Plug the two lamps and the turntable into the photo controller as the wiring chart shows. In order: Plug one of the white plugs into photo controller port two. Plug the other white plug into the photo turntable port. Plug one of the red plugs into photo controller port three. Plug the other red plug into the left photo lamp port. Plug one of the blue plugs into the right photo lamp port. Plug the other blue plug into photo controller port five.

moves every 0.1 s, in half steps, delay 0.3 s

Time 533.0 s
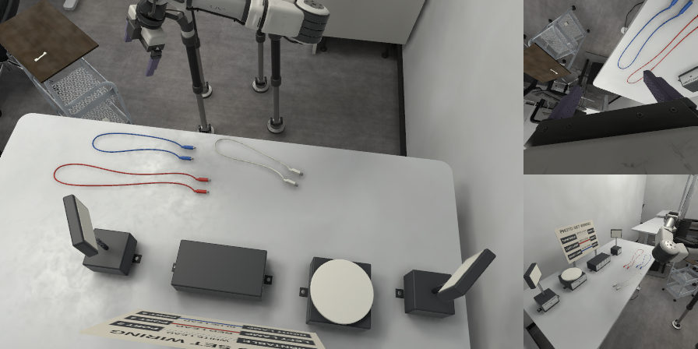C563 R416706442457590493553519417110e528678446

hold
B501502498
B503508493
B505515485
B508522478
B511529473
B513534468
B514537464
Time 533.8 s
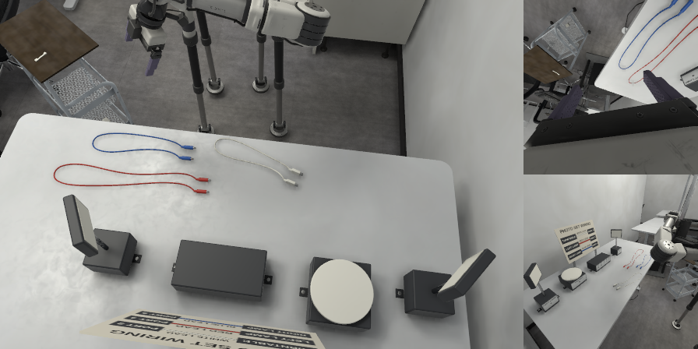C563 R416706443457590494551519416110e529678444

B515538463
B515538463
B515537464
B513534467
B511529471
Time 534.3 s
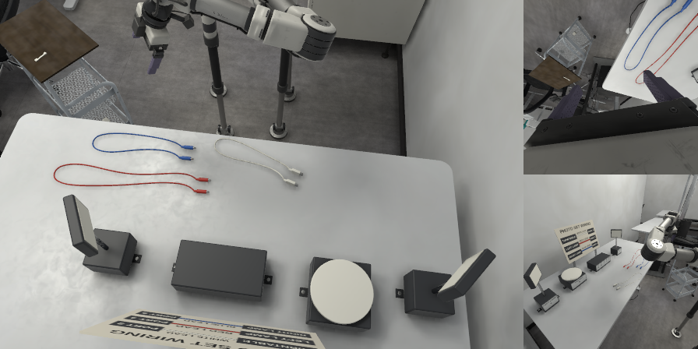C563 R420706445457590500540519410110e531678432

B509524476
B507517483
B504510490
hold
hold
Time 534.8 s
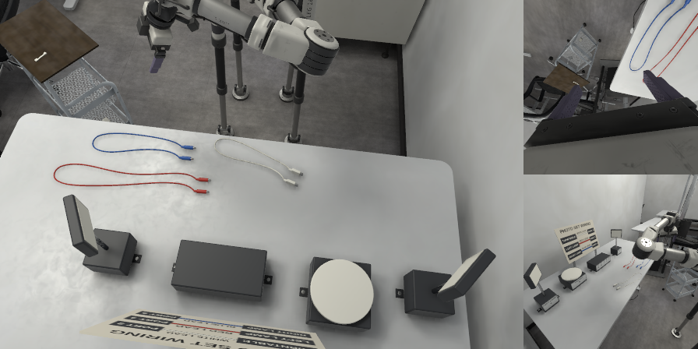C563 R422706447457590505529519406110e532678421

hold
hold
hold
hold
R499500504503500501500
R497498511507498502500e504500501
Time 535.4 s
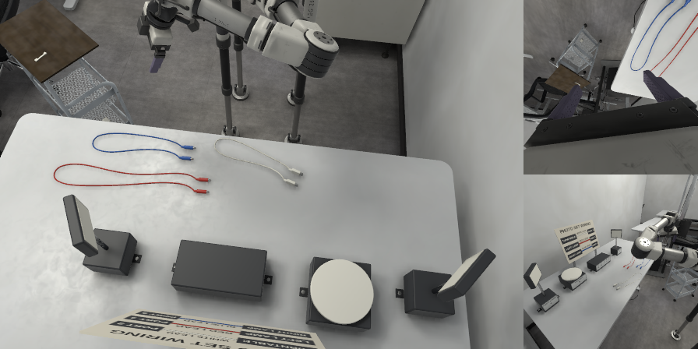C563 R422706447457590505528519406110e531678420

R497496518514496504500e506496505
R495492525521496506500e513494507
R493488531528494508500e519498507
R489482539535490510500e519500507
R486476544540488513500e522498510
R484466545546484515500e527498513
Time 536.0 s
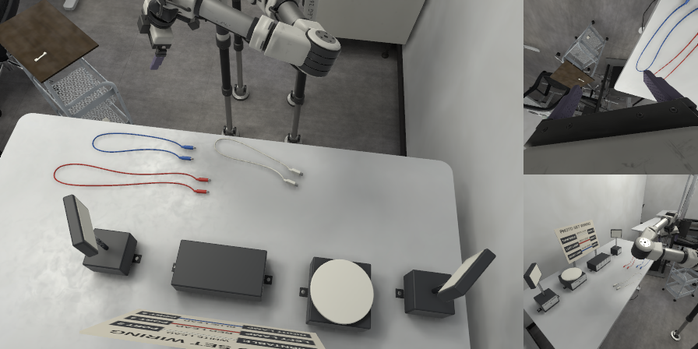C563 R422705451455588513530529409110e533677420

R484456543553480515500e528498515
R480444538559476515500e530498516
R477432528566472517500e533498519
R474420512570468518500e536498520
R472410492574462517500e538496522
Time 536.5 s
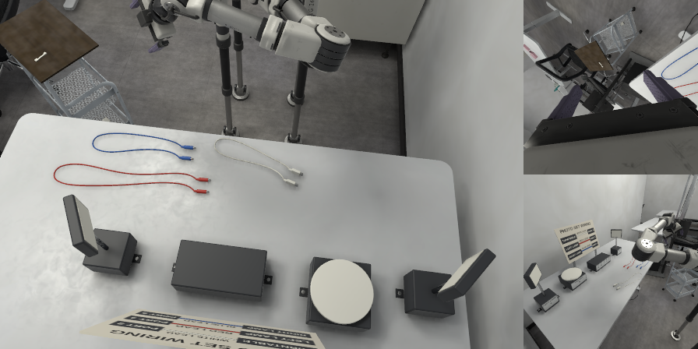C563 R419699461443574535535561428110e539676423

R474406468581456517500e537498524
R478404442585450518500e540500527
R483410411587446517500e542500529
R493422383591442516500e539500530
R506442356593436515500e539498532
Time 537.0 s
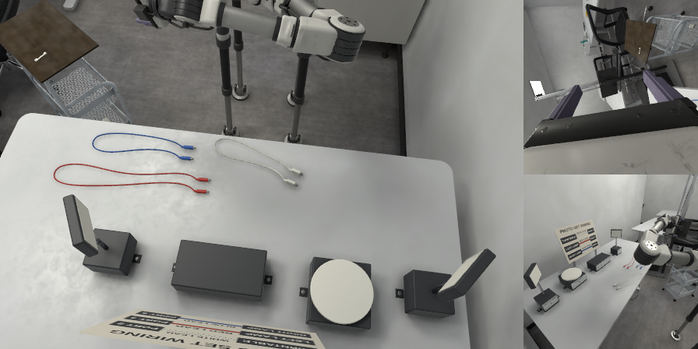C563 R412678465421535550536593492110e549674429

R525466337594432513500
R546496325593430511500
R570526319593426511500e539498538
R593558327591424510500e535498539
R615586345588422506500e533498540
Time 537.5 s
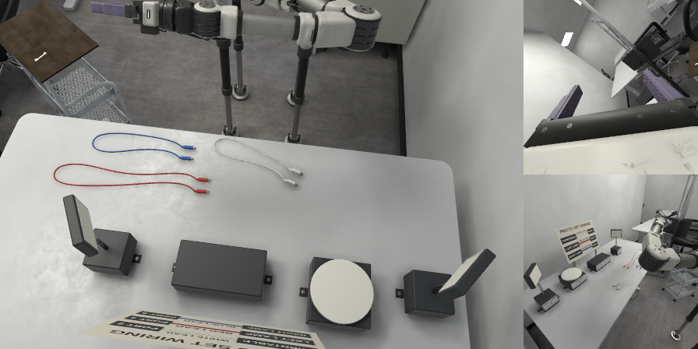C563 R411657430400492503498557582110e559673438

R633600369583422504500e531498539
R644610397577424499500e528498535
R648610425568426496500e521502529
R645602449558430492500e520506523
R641590469549438489500e517510520
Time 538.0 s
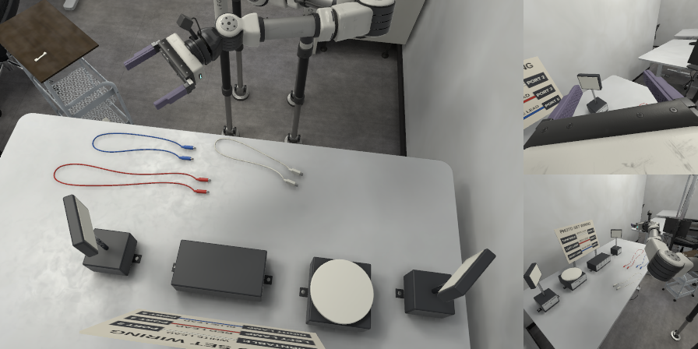C563 R437674387424513436435482574110e569672448

R633574484542444487500e512516513
R624560495537450484500e509518508
R614548504530456482500e506520505
R602536511526462484500e505522503
R590528512524468484500e501524497
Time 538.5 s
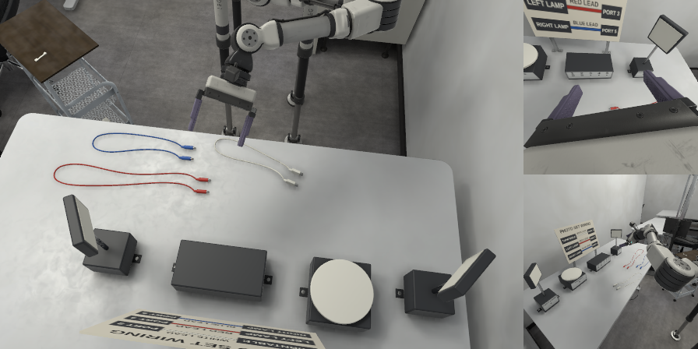C563 R475700373473555421407465507110e574676455

R582524515522472483500e501526496
R572518516520476483500e501522496
R560514517519478488500e501520496
R551510518515482489500e499518496
R541508517514486490500e501516497
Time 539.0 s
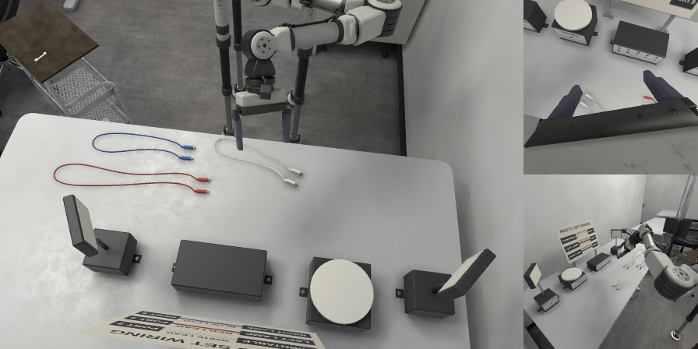C563 R502710376508575435407483468110e576682456

R533506513512490492500e499508498
R524504509509492495500e499506498
R515504508505494496500e499508498
Re499504498
hold
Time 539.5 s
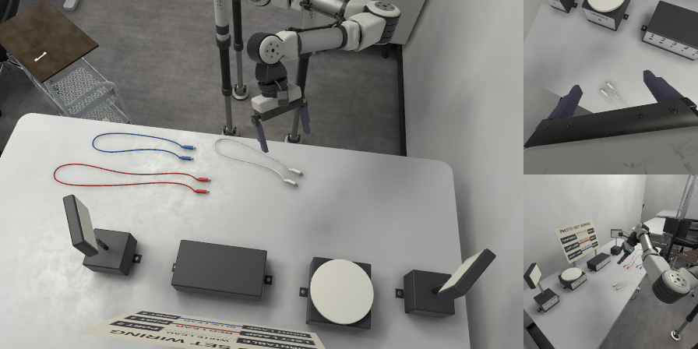C563 R516713381525582449412497453110e577687456

hold
R500500500
hold
R500496500
R500488500e500488500
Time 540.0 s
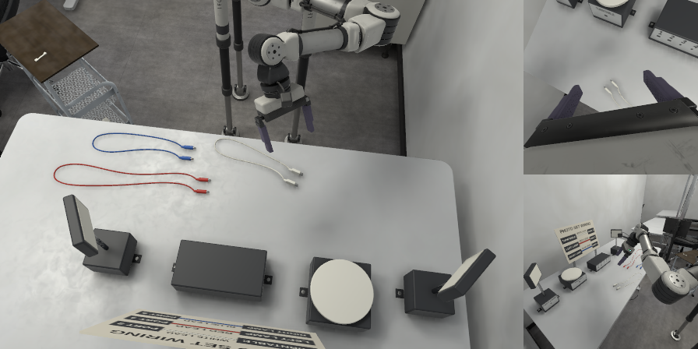C563 R518713382528583451413500450110e577688456

R500474500e500472500
R500460500e500458500
R500452500e500450500
R500444500e499448498
R500442500e499448498
R500448500e499452498
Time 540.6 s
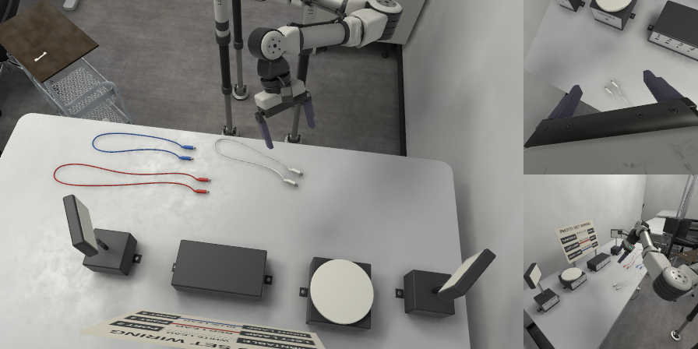C563 R518708381528583451413500450110e577682456

R500454500e500454500
R500456500e500456500
R500458500e500456500
R500458500e500456500
R500460500e500456500
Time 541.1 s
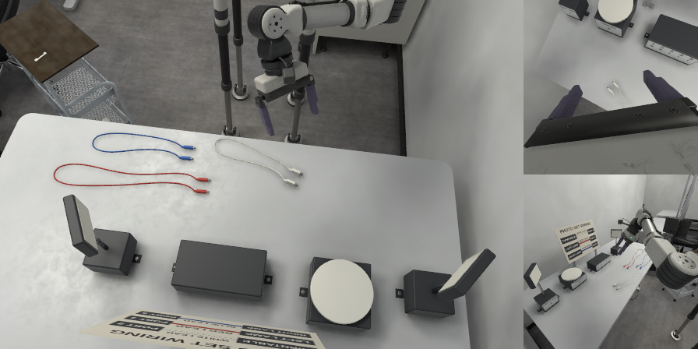C563 R518693381528583451413500450110e576668455

R500468500e503460501
R500480500e503474503
hold
hold
hold
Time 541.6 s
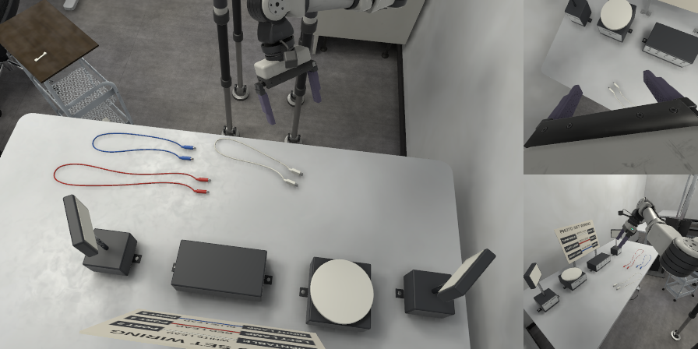C563 R518682381528583451413500450110e577657456

hold
R500542500499488498460e497480499
R502588499499476498460e495460497
R504606499499472496460e491484486
R503606501497472497500e485522473
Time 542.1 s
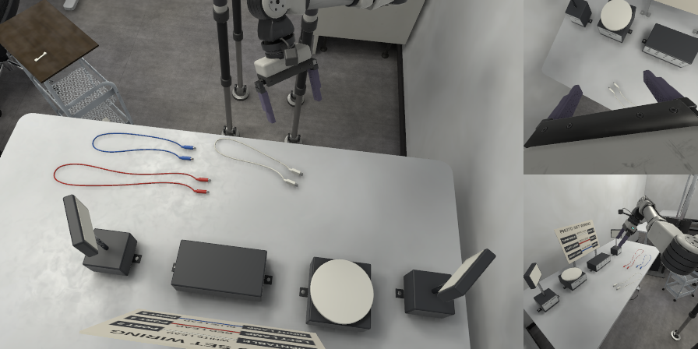C563 R518682382528583451413500450110e577656456

R501606502497472499460e484548469
R501604502497472499460e479556467
R501606502499472498460
R501606502499472496470e474560468
R501604502497472497500e473560473
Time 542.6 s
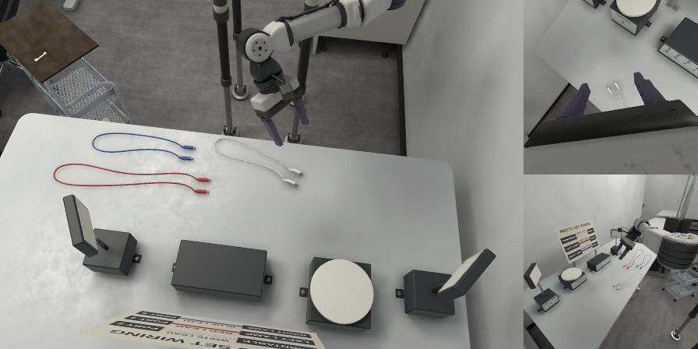C563 R518708381541581458428500431072e573656451

R501600502497474497500e472560477
R501596502499482498500e477558486
R500592500500488500500e478550490
R500590500500490500500e479548492
R501582502500492500500e479544494
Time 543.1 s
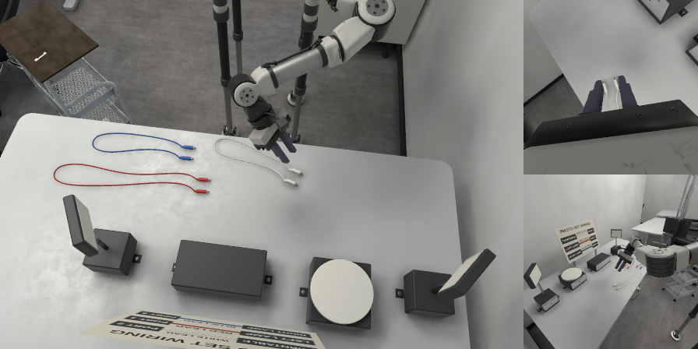C563 R518737382552579469449500414027e566673443

R499550503500496500500
R498516501
R500500500
hold
hold
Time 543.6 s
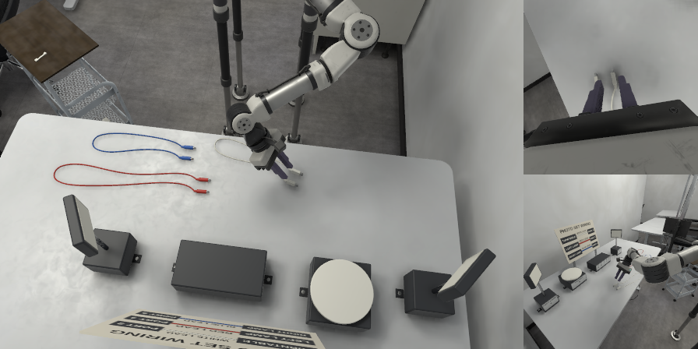C563 R518759382555579474456501410027e561685441

hold
R506508500483500507490
R513516500469498516500
R515520502464498519500
R515520502462500520500e540518561
R513518500462500520500e538516562
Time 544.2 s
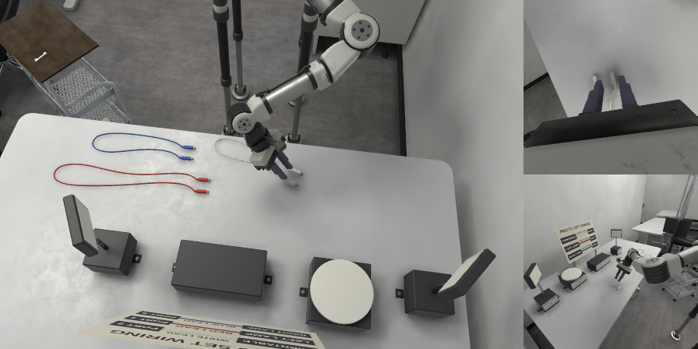C563 R518759382555579473456499410027e563686443

R513518500466500519500e532520561
R511520501473500515500e521528554
R507522502482500510500e509534543
R503520501e501532531
R502516499e496528520
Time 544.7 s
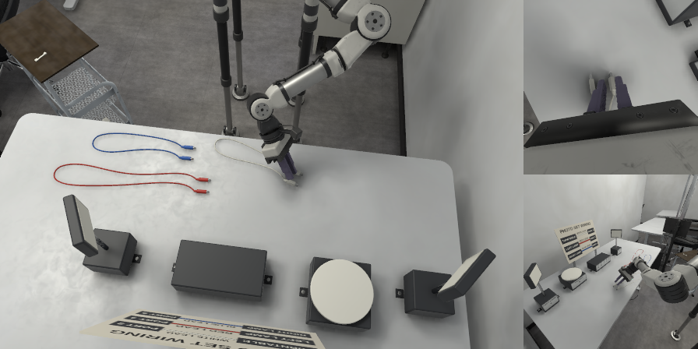C563 R523764382540573445462459417017e573691459

hold
hold
R500506500
hold
hold
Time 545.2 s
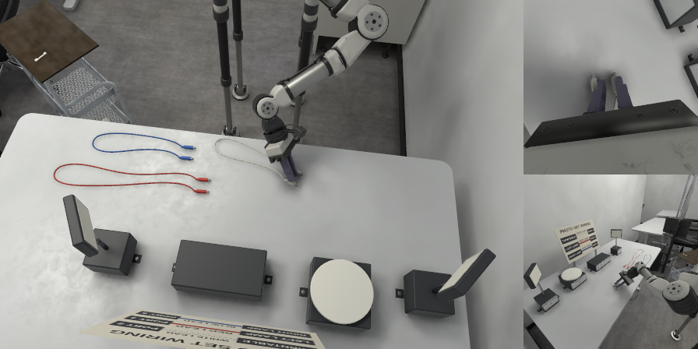C563 R523768382536570439464450421018e573698467

R499504496
R498504492502498499500
R496504489
R496504489
R497506490510500497500
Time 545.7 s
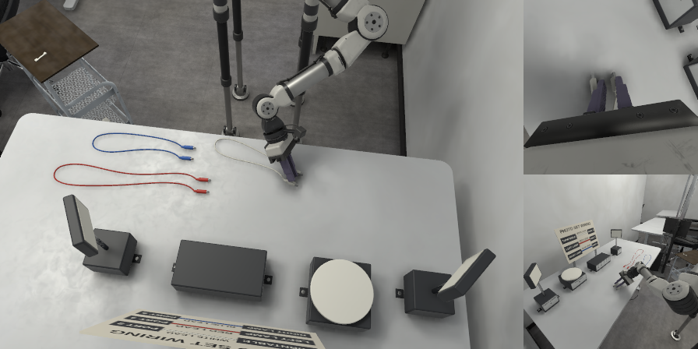C563 R523768382537570439464450421018e573698466

R498508494520500492500
R499510496529498487500
R499510498535498485500e475484445
R499508498537500484500e472480442
R499504498537500484500e469484447
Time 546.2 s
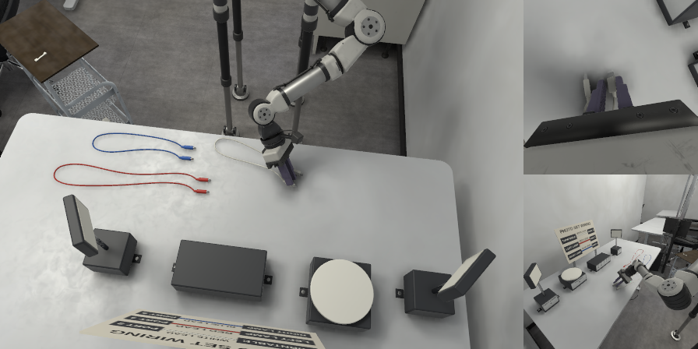C563 R522768379540574445463458417019e571699462

R497504499535500485500
R497504497534500487500
R497502499520500492497
hold
R500500500502500499509
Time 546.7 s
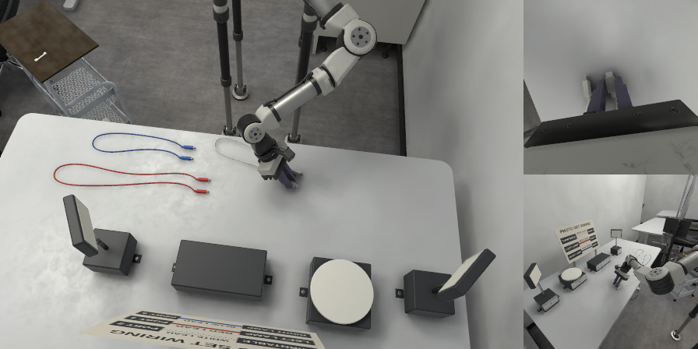C563 R522771379552581472460494409017e563695448

R500500500500500500490
R500500500
hold
hold
hold
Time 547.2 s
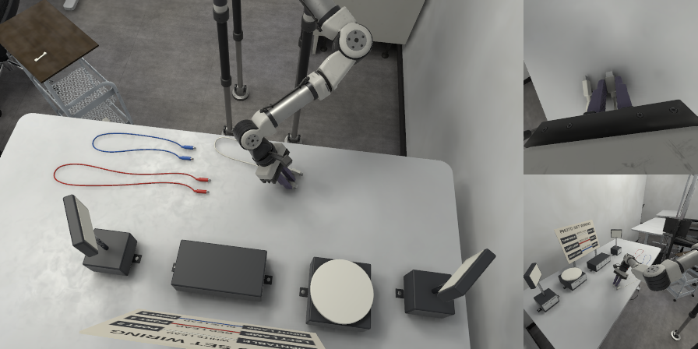C563 R522771379554581476460500409017e559695444

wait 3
R496476495500504500500e502482493
R491452486500508500500e507468489
R482444474500520500500
R472448465500534500500
R466452456500544500500
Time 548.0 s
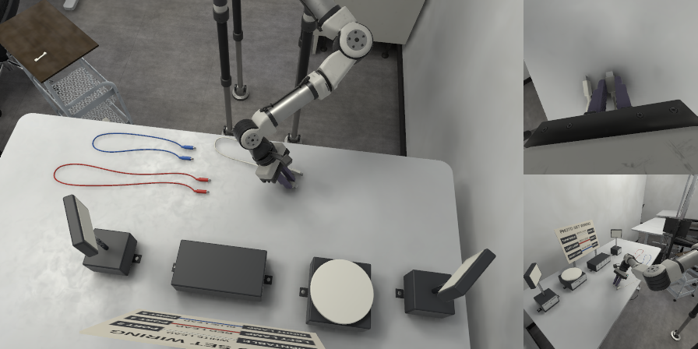C563 R522769378554581476458500409016e560694444

R462458451500550500500e505456488
R457470450501552502500e503458489
R454482453501552502500e501468491
R453494456500552500500e500476492
R451502457500554500500e498482492
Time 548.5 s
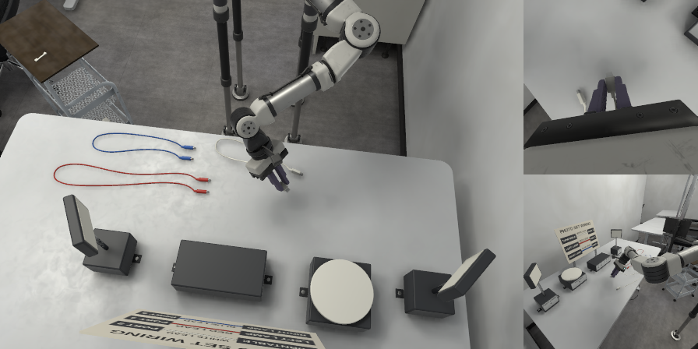C563 R514755369543581460431501427016e561683441

R450504459501554502500e496486493
R448506462499552503500e496488493
R452508460499552503500e493486490
R457510457501550502500
R469514453500538500500
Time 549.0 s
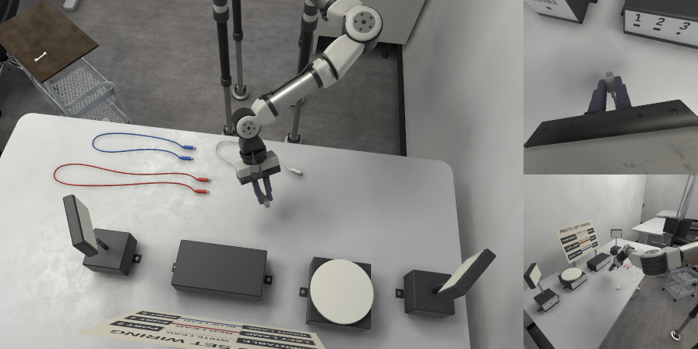C563 R501753357519581445405501469016e561676438

R478520450500522500500
R485526446500514500500e470506478
R492526448498512501500e467504475
R496516468498508501500e481506487
hold
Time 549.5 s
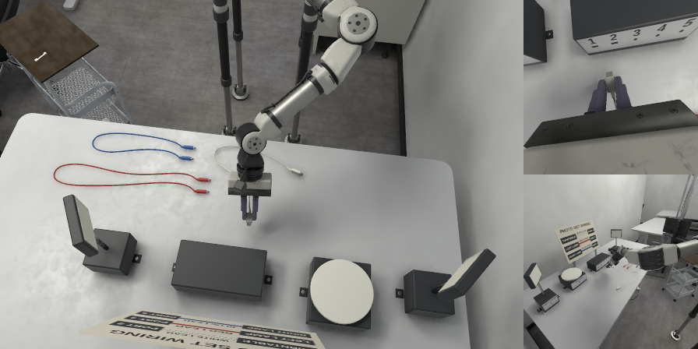C563 R490757345497581442400500507016e556675434

R500500500
hold
R499502498
R491506490
R482508483
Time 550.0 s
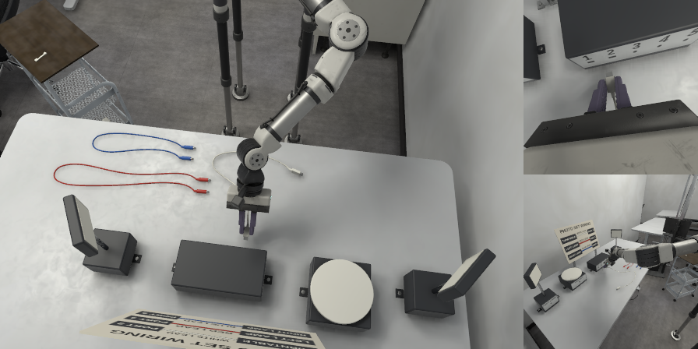C563 R489761337493581442401500513016e552676431

R483506478
R489504478
R494502487
R499500496
hold
